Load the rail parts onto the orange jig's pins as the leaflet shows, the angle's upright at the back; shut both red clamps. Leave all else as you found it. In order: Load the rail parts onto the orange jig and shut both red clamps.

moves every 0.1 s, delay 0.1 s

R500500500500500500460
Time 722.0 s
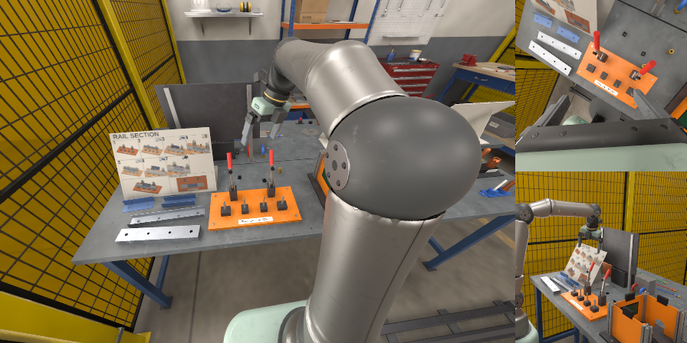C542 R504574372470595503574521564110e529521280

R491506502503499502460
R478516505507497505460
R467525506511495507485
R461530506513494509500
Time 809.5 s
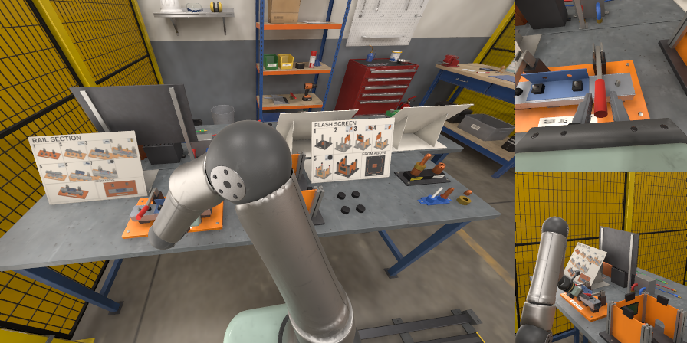C542 R440639354492564577600500510043e499532292

hold
R500492500
R500478499
R501466494
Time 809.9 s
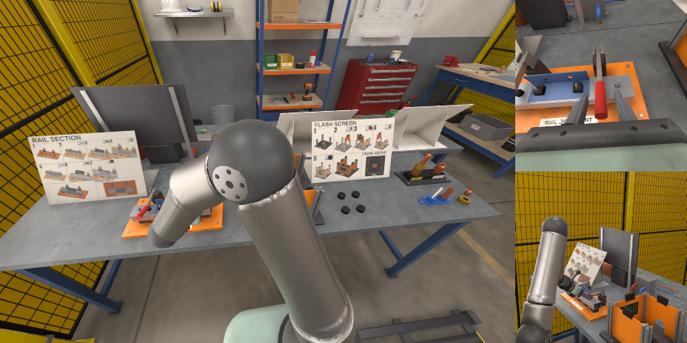C542 R440635354492564577599500510044e502530289

R501460487
R502460482
R503466482
R502478487
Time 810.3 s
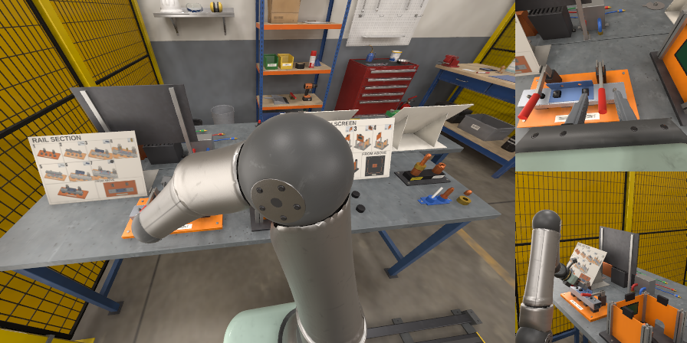C542 R441618347492564577599500510044e512524279

R500491495
hold
R500500500
hold
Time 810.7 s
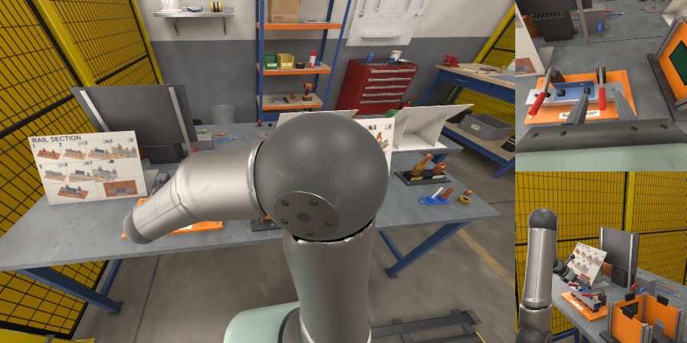C542 R441616346492564576599500510044e513523277

R500500500
hold
hold
hold
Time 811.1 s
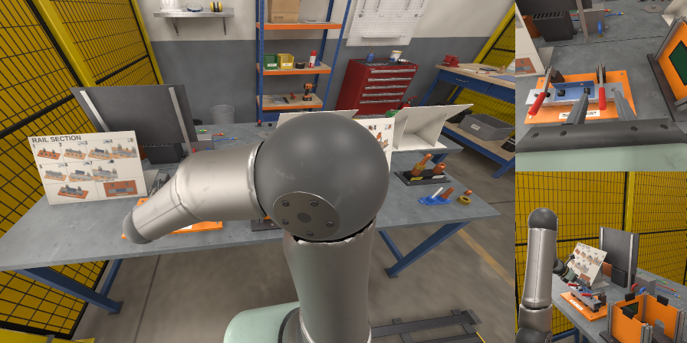C542 R441616346492564576599500510044e513523277

hold
hold
hold
hold
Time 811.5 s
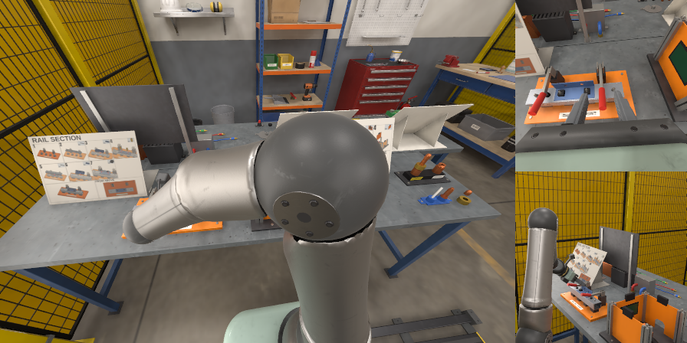C542 R441616346492564576599500510044e513523277

done
